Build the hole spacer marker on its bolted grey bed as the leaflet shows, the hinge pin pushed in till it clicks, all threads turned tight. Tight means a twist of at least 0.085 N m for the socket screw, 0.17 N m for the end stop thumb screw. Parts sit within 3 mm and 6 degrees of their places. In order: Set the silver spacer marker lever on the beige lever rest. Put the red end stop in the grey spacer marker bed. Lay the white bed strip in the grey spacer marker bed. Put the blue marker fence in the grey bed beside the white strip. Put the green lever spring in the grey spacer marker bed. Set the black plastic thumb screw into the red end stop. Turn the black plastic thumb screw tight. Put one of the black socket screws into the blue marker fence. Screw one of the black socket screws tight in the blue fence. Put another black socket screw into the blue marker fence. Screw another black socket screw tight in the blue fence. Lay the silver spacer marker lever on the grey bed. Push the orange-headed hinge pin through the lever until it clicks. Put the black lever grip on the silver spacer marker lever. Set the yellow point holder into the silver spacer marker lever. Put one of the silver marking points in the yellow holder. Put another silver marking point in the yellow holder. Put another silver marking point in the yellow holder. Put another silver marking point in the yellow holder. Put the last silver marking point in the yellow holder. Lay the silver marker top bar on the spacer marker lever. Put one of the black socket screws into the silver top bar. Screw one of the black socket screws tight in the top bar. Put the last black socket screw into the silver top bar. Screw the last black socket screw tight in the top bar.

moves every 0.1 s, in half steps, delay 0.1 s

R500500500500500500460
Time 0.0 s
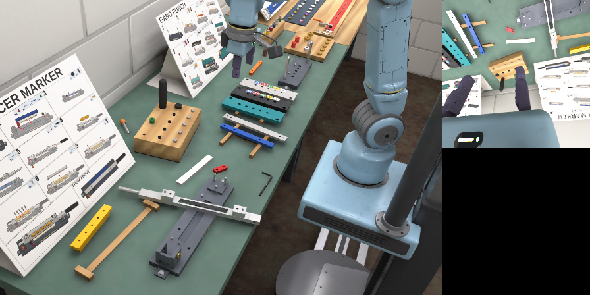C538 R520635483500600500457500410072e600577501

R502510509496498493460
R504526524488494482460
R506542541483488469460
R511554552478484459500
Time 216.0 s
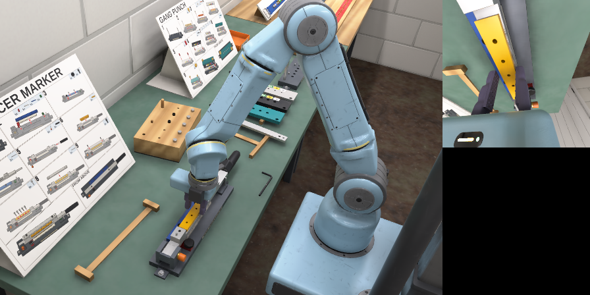C538 R504707440499600500591500458029e548588453

R501480504
R494480530
R485480558500502500500
R477482583500504500500
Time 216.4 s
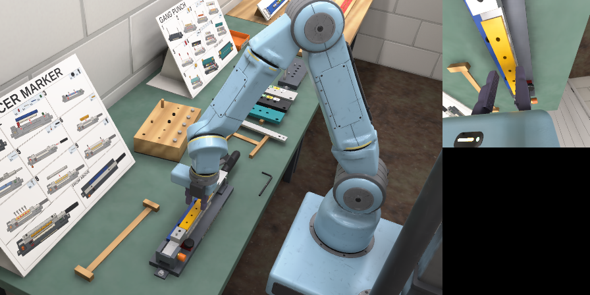C538 R504703443499600500591501459029e552586454

R476484595500504500500
R474486601500504500500
R474486601500504500500
R474486603500506500500
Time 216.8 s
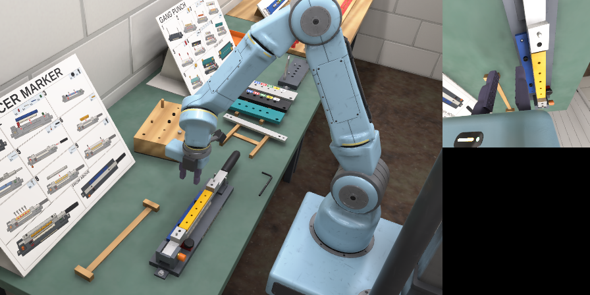C538 R499700462499600500590500456029e553587464

R474488601
R474490601502504500500
R474490601502504500500
R475492597500504500500
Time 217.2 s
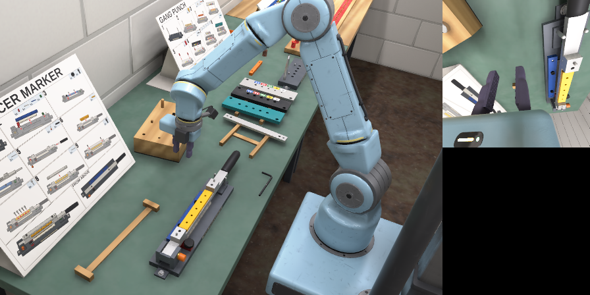C538 R493697485499600500588500453029e552591474

R476496593500504500500
R481498576500504500500
R487498552
R493498527502502500500
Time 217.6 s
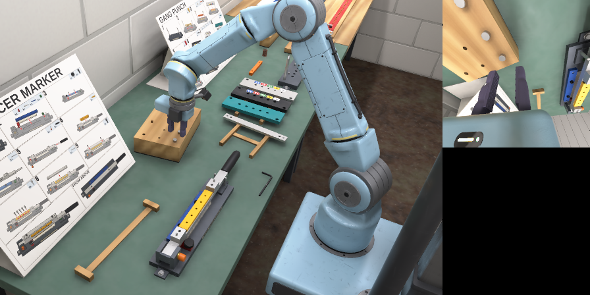C538 R488696504500600500587500450029e550596483

hold
R500500498500500500500
hold
hold
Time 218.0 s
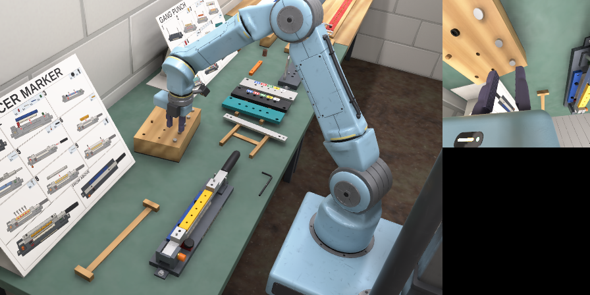C538 R487695508500600500586500449029e550597485

R495512495500500500492
R492524492
R491532494
R495530497
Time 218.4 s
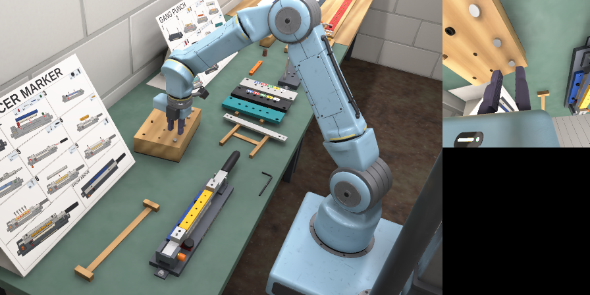C538 R486698507500600500586500449021e548598485

R499528498
R500522500
R498514501
R498508501
